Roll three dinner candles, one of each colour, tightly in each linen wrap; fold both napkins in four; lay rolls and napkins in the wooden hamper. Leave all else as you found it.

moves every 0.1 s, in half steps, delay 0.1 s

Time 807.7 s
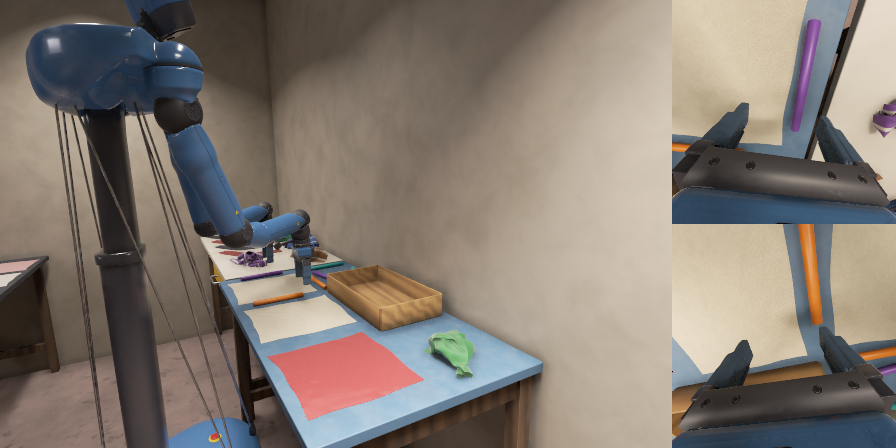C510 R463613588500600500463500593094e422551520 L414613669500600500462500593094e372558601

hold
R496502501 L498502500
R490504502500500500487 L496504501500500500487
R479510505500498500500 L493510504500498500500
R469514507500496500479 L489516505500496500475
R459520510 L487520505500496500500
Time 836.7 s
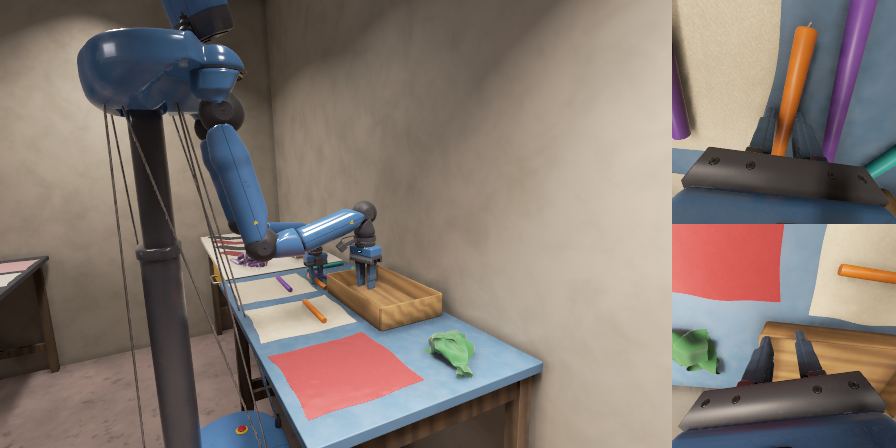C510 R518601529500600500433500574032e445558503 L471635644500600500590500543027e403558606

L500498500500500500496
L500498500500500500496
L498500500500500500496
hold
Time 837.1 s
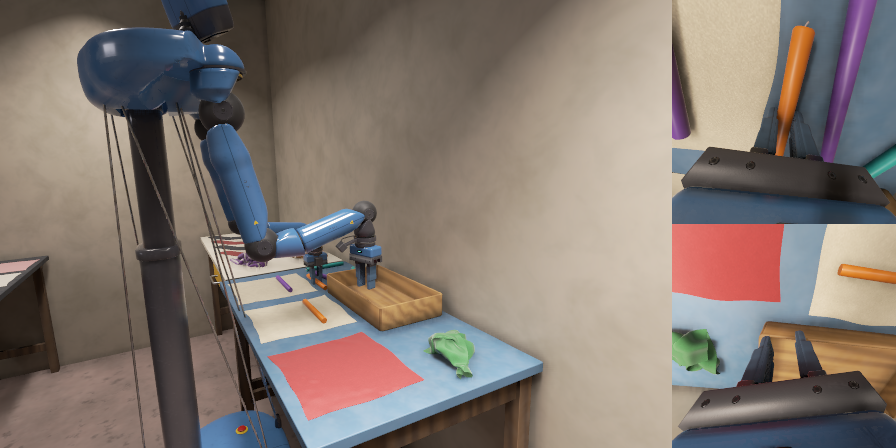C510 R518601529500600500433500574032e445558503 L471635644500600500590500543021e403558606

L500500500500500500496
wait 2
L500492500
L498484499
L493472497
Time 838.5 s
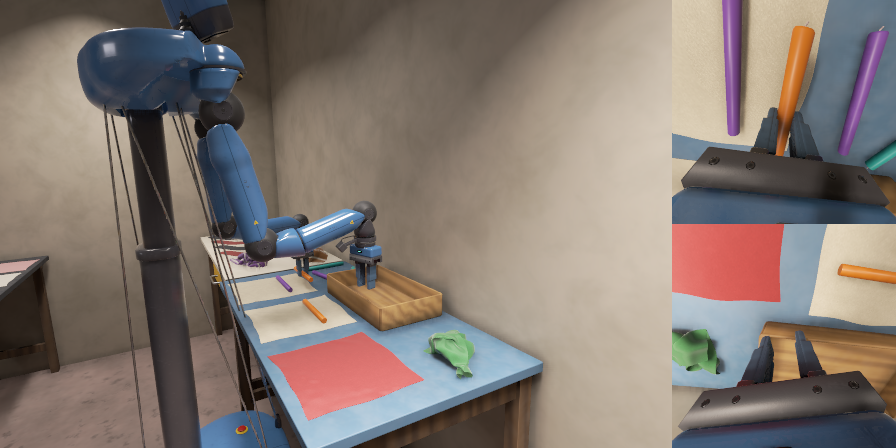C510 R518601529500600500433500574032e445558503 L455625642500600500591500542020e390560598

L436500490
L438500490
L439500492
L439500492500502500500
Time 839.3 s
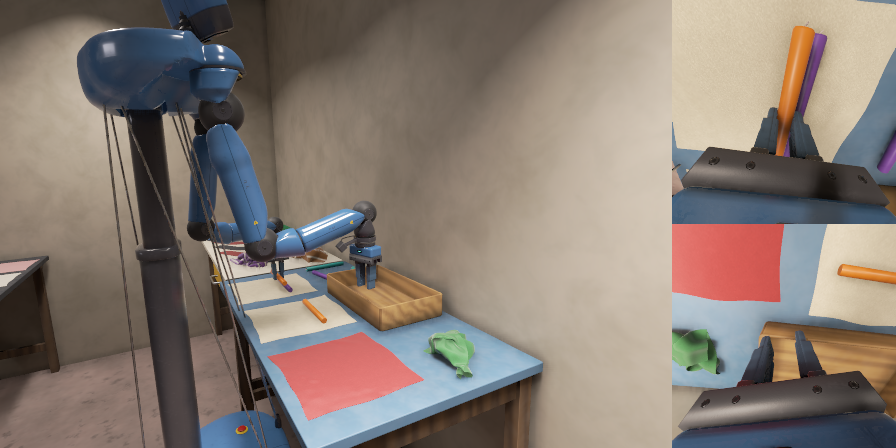C510 R518601529500600500433500574032e445558503 L429627638501600500591499541020e373558583

L489536498
L498530500
L500518500
L500508500
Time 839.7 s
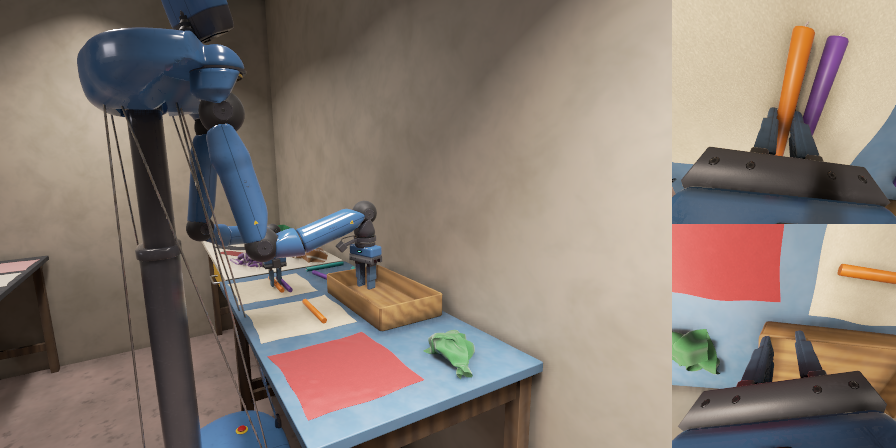C510 R518601529500600500433500574032e445558503 L427634638500600500591500541020e372558582

hold
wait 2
L498500500500500500510
L498500499500500500509
L498500499
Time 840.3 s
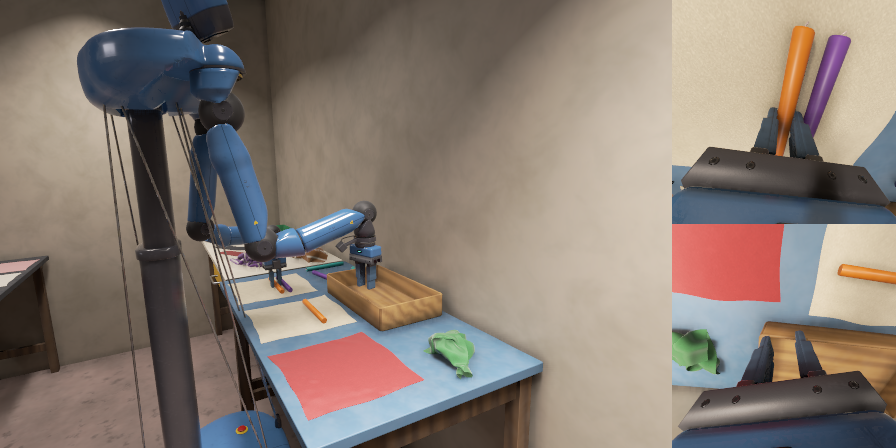C510 R518601529500600500433500574032e445558503 L427635638500600500591500541020e373558582

L498498499
hold
hold
hold
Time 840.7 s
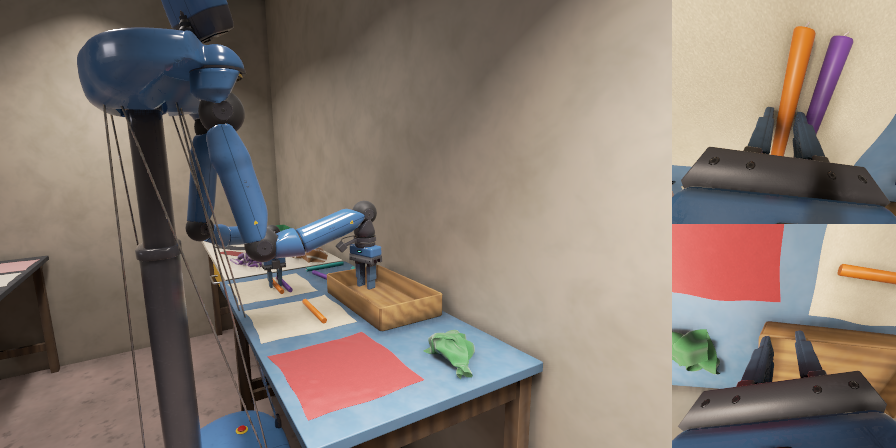C510 R518601529500600500433500574032e445558503 L427635637500600500591500541029e372558582

L498494500
L498484500
L500476500
L502472500500500500514
L507478503
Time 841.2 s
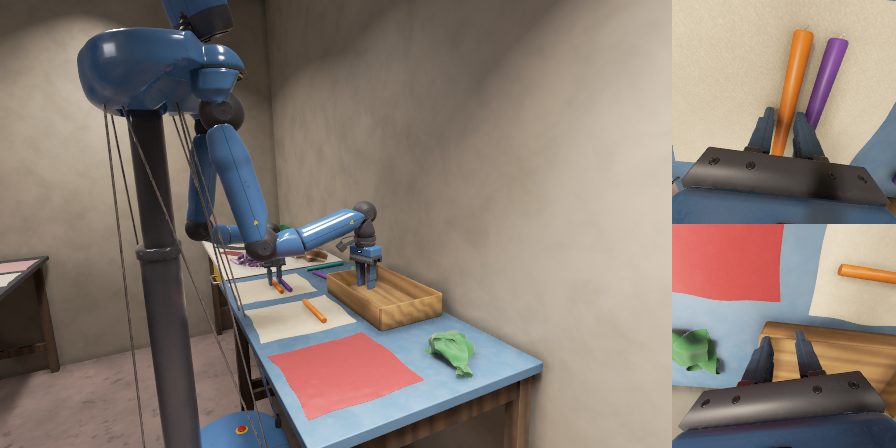C510 R518601529500600500433500574032e445558503 L427632637500600500591500541029e372558581

L512488506498500500528
L514494507
L514498507500500500529
L514502505
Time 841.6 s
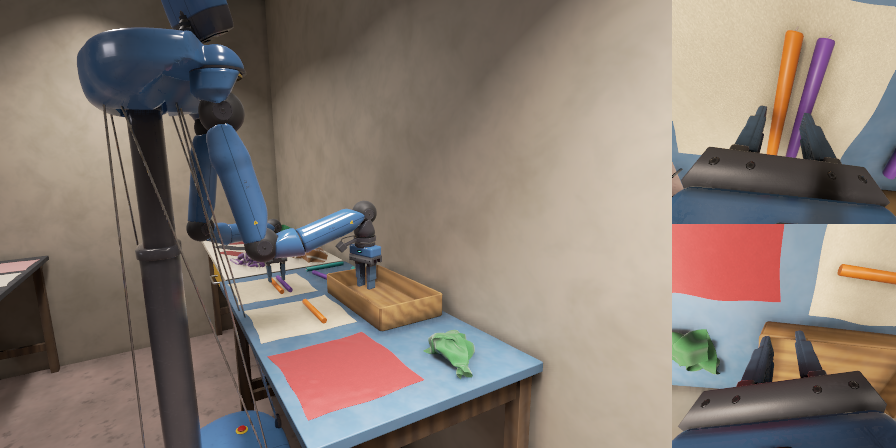C510 R518601529500600500433500574032e445558503 L428629638500600499591500541048e373558583

L511506504
L507516503
L502526501
L500524500
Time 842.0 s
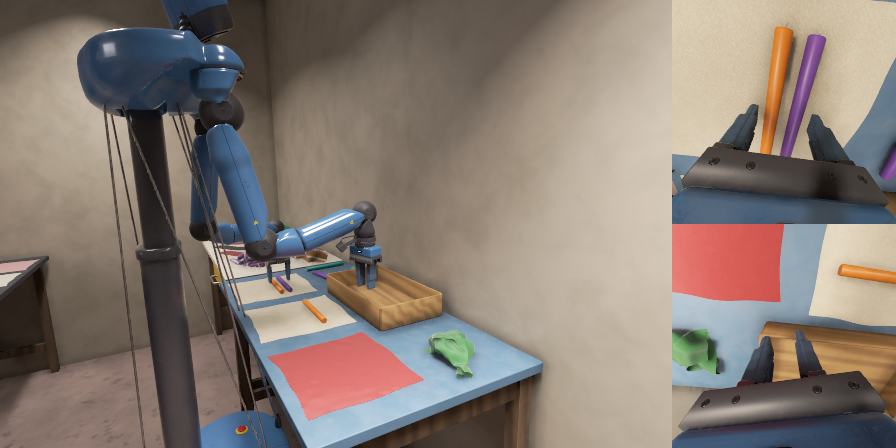C510 R518601529500600500433500574032e445558503 L431631639500600500591500542070e374559585

L500518500
hold
L500502500
hold
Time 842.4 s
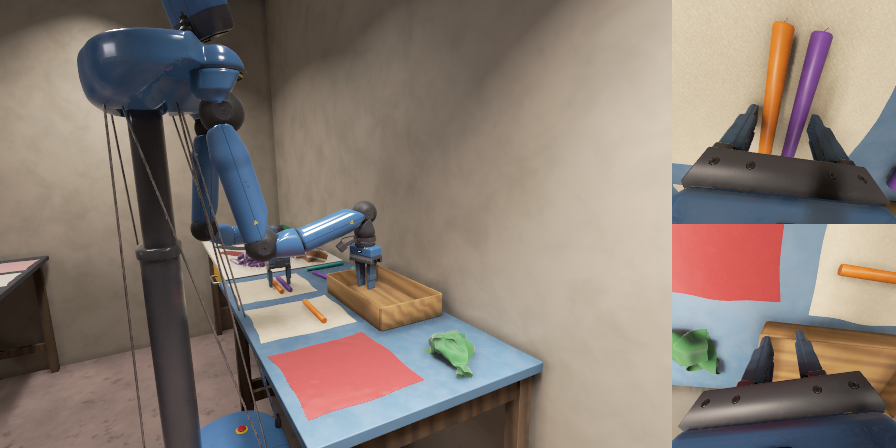C510 R518601529500600500433500574032e445558503 L431635639500600500591500541070e375559585

hold
L500500500500500500497
L500500500500500500497
hold
L500500502500500500496
L502500501
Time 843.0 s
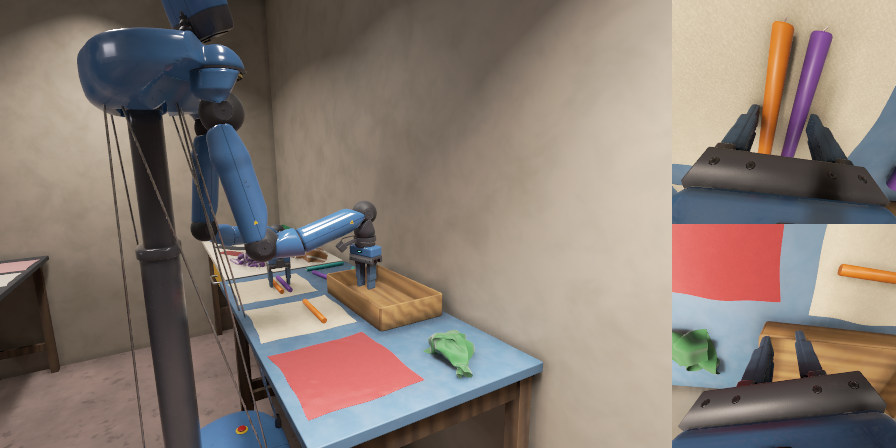C510 R518601529500600500433500574032e445558503 L431635639500600500591500541067e375559585

L502498501500500500495
L502498501
L502500501500500500495
hold
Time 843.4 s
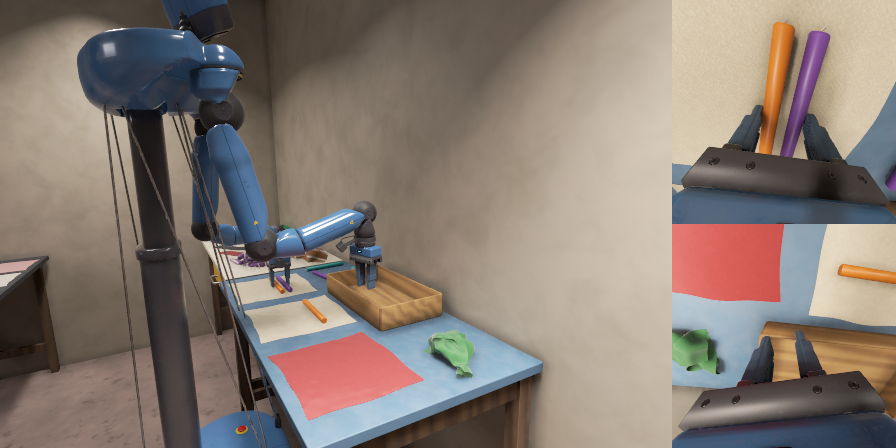C510 R518601529500600500433500574032e445558503 L432635640500600500591500541057e376559586

L502500501500500500496
hold
L502498501500500500496
hold
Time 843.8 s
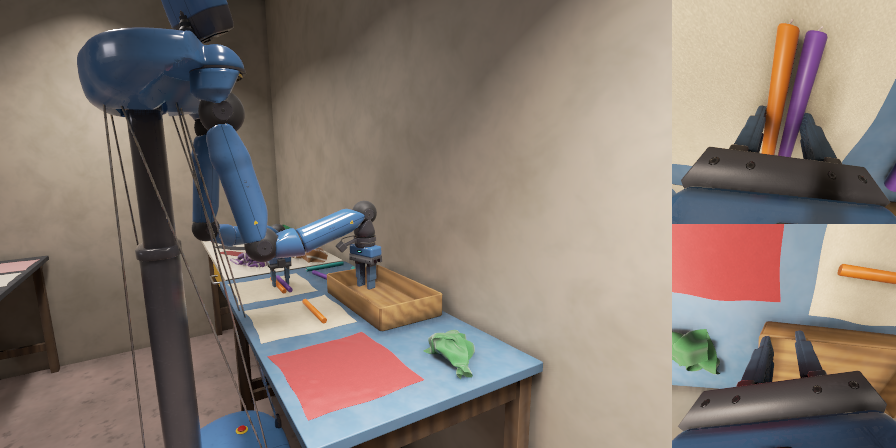C510 R518601529500600500433500574032e445558503 L432635640500600500591500542048e376559586

L502500500500500500496
hold
hold
L500500500
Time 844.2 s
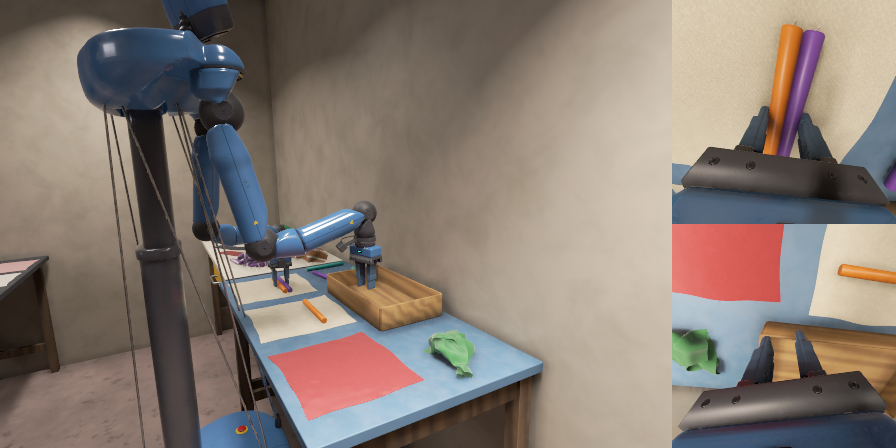C510 R518601529500600500433500574032e445558503 L433635640500600500591500542042e376559586

hold
hold
L500500500500500500510
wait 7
R498498499 L500490500
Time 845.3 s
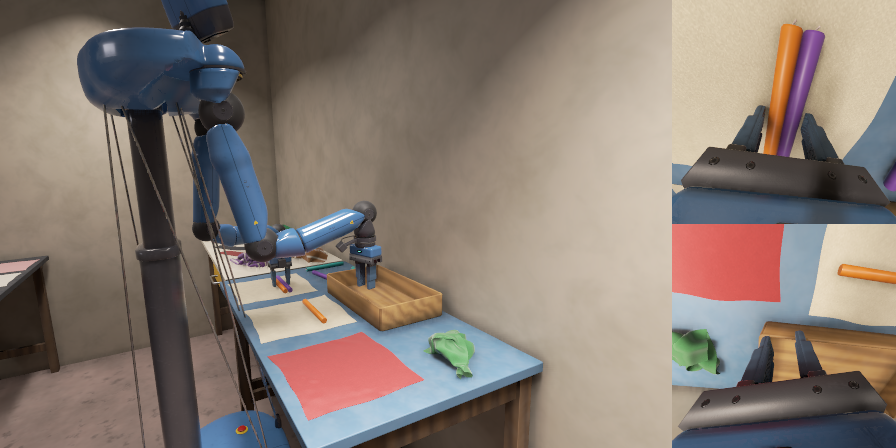C510 R518601529500600500433500574032e445558503 L433635640500600500591500542052e376559586

R493498497 L500478502
R489496496 L504466507500496500500
R486496493500502500500 L509460514500488500500
R484496491500506500500 L518460526500480500500
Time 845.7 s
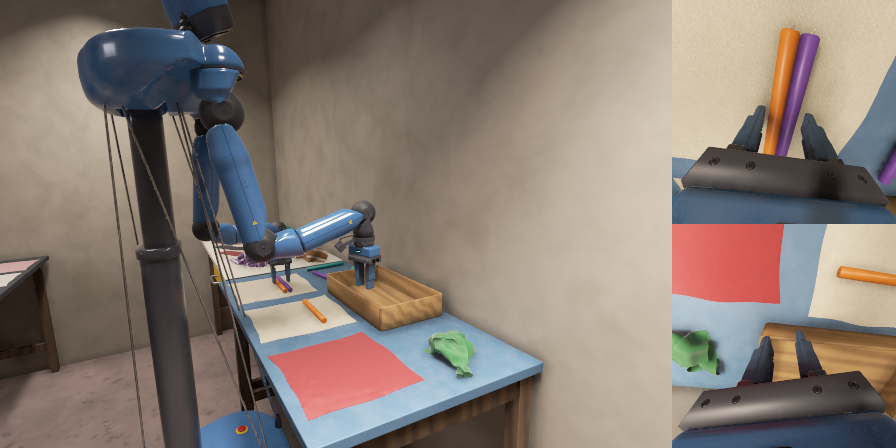C510 R517601529500600500433500574032e444558502 L433630641500600500590500543052e376559586

R484496491500508500500 L527464535500474500497
R484496493500508500500 L533470544500468502500
R484496491500508500500 L536478549500464502500
R486498491500508500500 L537480551500462500500
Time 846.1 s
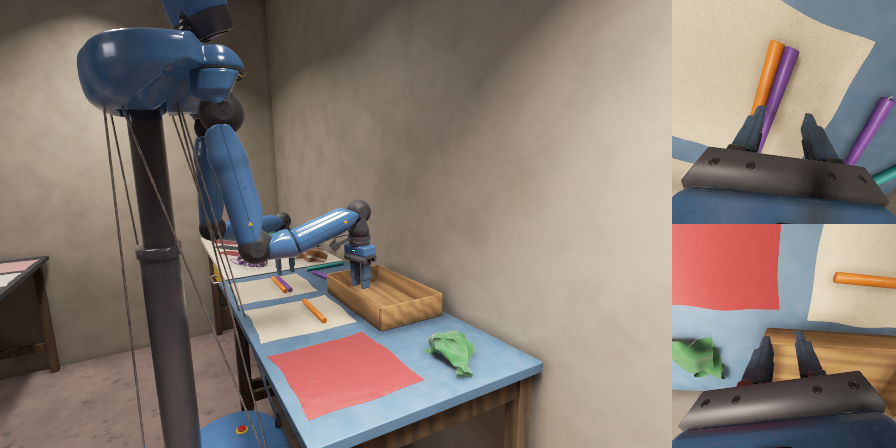C510 R513600527500600500436500577032e440559501 L438623648500600500581500559049e382560592

R486496491500508500500 L537478551500462500500
R484496491500508500500 L537478551500462500500
R484496491500508500500 L536480549500464500500
R486498491500508500500 L536480549500464500497
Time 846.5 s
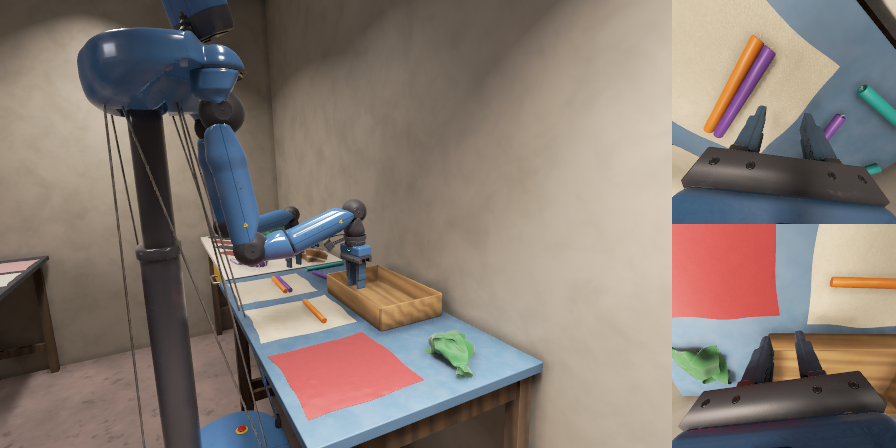C510 R511599525500600500441500581032e437559499 L446619658500600500563500578049e392560602

R486498491500508500500 L536480549500462500500
R484498491500508500500 L537482551502462500500
R484496491500508500500 L538486551502464500496
R481496490500508500500 L538488549500464500500
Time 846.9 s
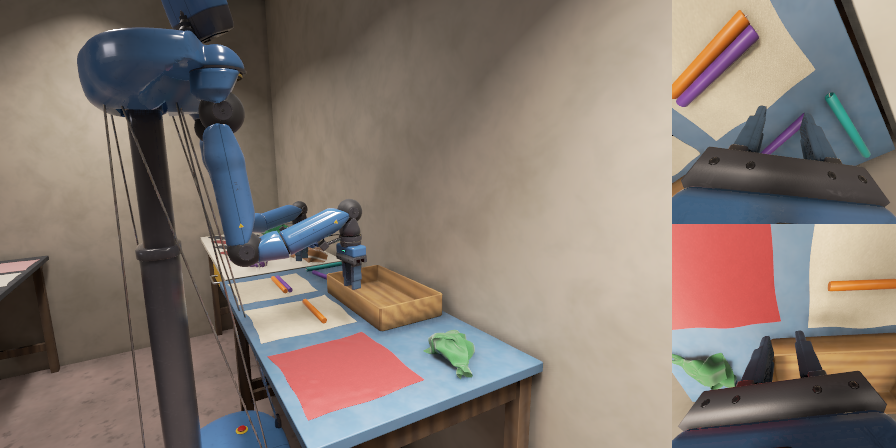C510 R507599523500600500446500584032e433560498 L454614669500600500538501592049e401557612

R481498490500506500500 L538490549500462500500
R484498491500506500500 L540492550500462500500
R482498492500506500500 L540492550500464500497
R481498490500506500500 L538492549502464500500
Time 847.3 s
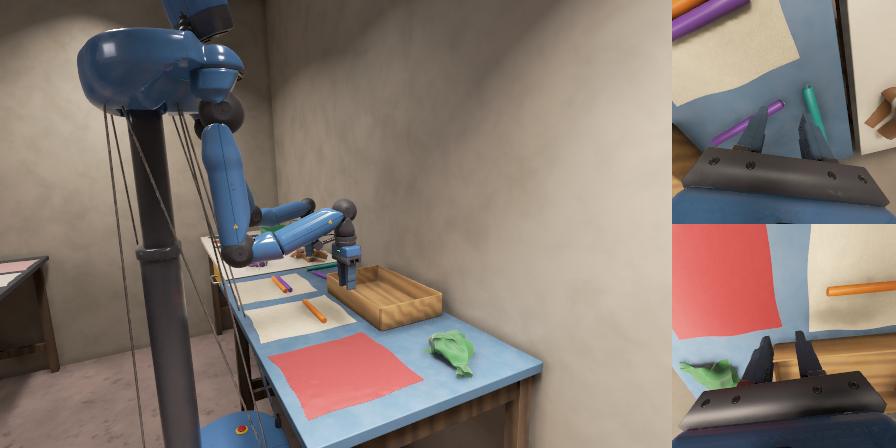C510 R503598521500600500451500587032e429560497 L463612682499600500507500600045e410553622

R481498490500506500500 L538492549502462500500
R481498490500506502500 L538492551500462500500
R483498490500506502500 L538492551500464498500
R486498491500506500500 L535492543501468498500
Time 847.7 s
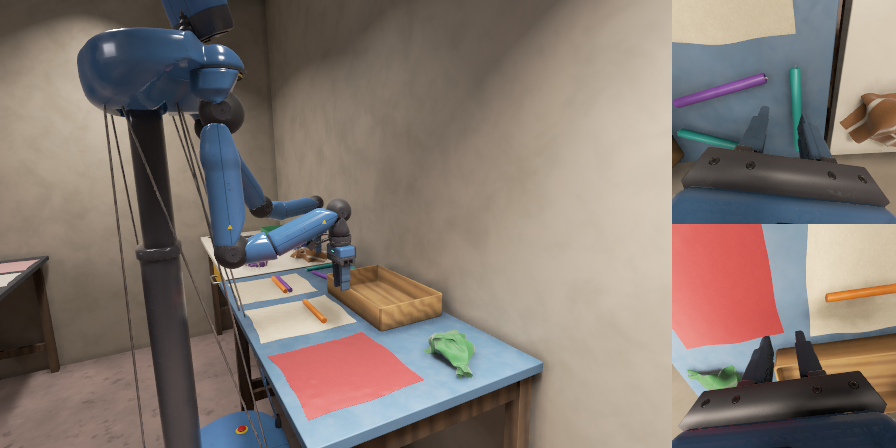C510 R499598519500600500455500589032e425560496 L472611693499600500478500598042e420545633

R486498493500506500500 L529492536502472500500
R490498494 L520494526500480500500
R493498497500502500500 L514496515500488500500
L506498507
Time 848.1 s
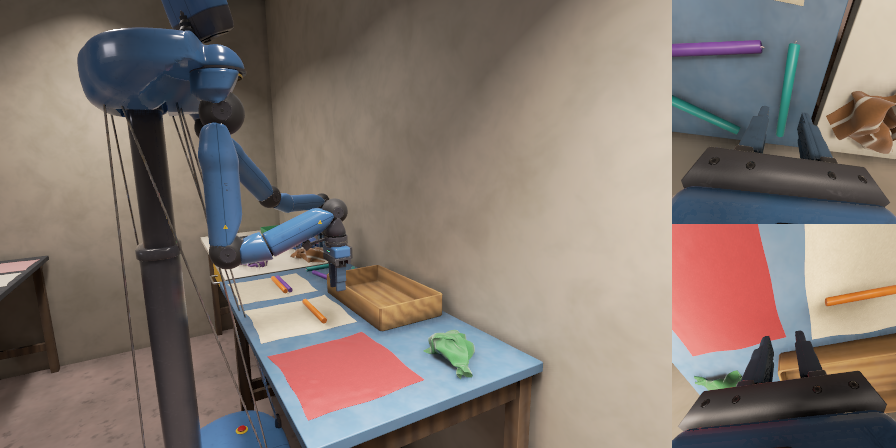C510 R496597517500600500459500591032e422560495 L479609701500600500458500591042e427536642

hold
hold
hold
R500504498 L500504500
R500516498e500516500 L500516500e500516500
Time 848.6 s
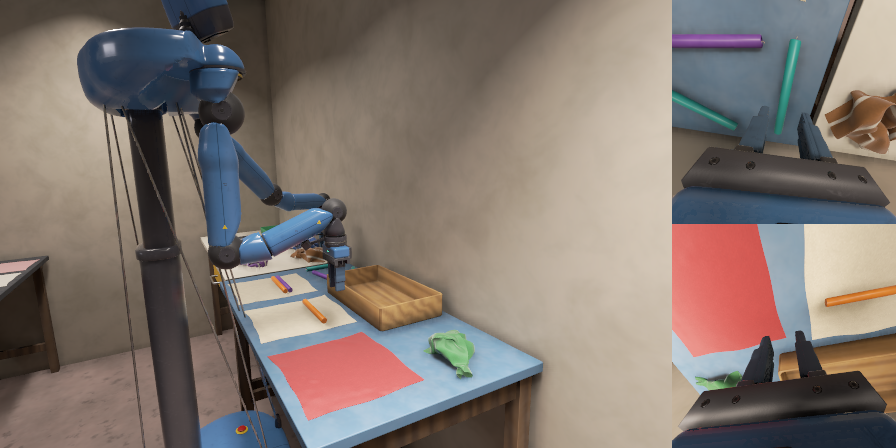C510 R496597517500600500459500591032e422560495 L479609702500600500456500590042e428535643

R500532500e500534500 L500532500e500536498
R500544500e500544500 L500546500e500544498
R500552500e498542499 L500552500e500540502
R500548500e498540499 L500548500e500540502
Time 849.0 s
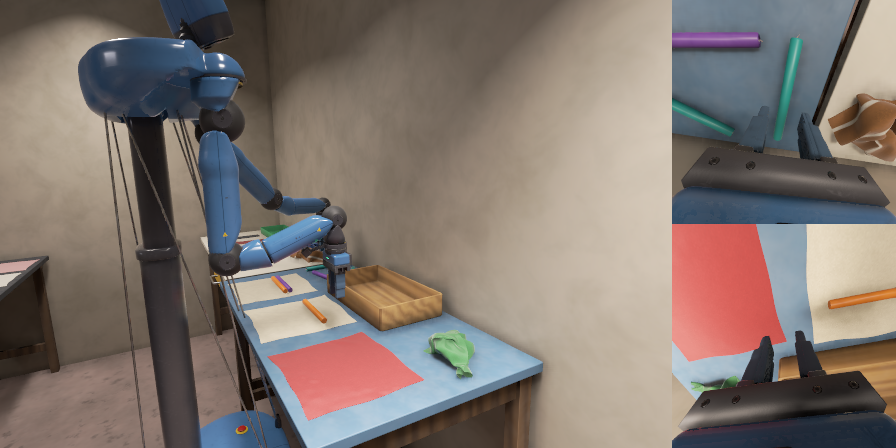C510 R496604517500600500459500591032e422566495 L479616702500600500456500590042e428541643

R500540500e500540500 L500540500e500540500
R500538500e500540500 L500536500e500542500
R500538500e500540500 L500536500e500542498
R500530500e502540501 L500530500e497544497
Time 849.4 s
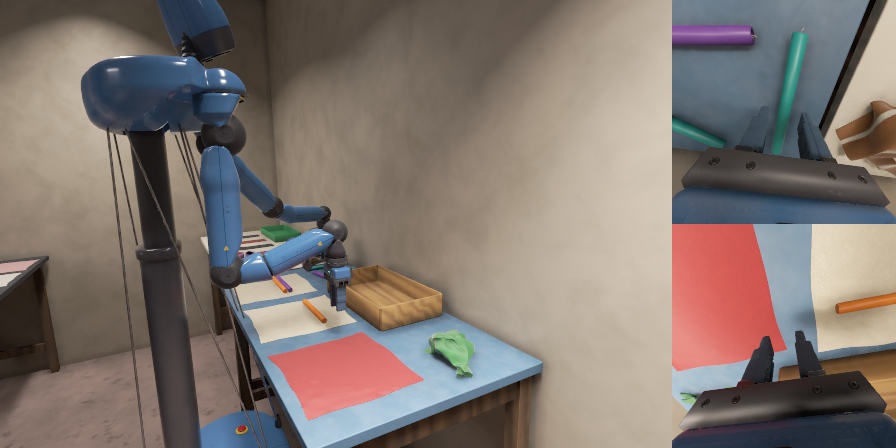C510 R496614517500600500459500591032e422575494 L479626702500600500456500590042e428550643

R500514500e502528501 L500516500e497532497
hold
hold
hold
